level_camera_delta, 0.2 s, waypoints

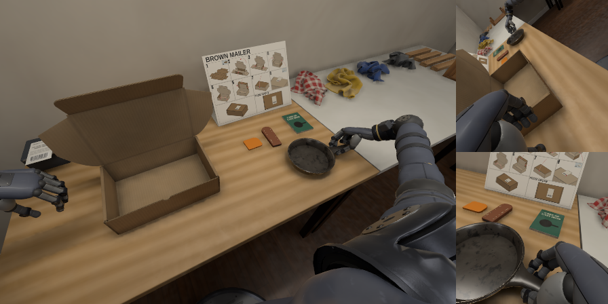R 430 571 521, -43 88 -21, -43 1 90, 8, tips 16 34 123, 22 66 125, 6 48 123, -10 43 56, -21 43 51. L -432 437 207, 0 100 0, -92 0 -40, 33, tips 14 -23 124, 20 -71 125, 4 -71 125, -13 -72 122, -28 -74 109. Base. Head -26 48. Camera 1379, 0 74 67, 100 0 0

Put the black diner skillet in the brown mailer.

R500468500500500502492t499526489i500486496m500497499r500500500l500500500 L500500499500500500501t500500500m500500500l500500500
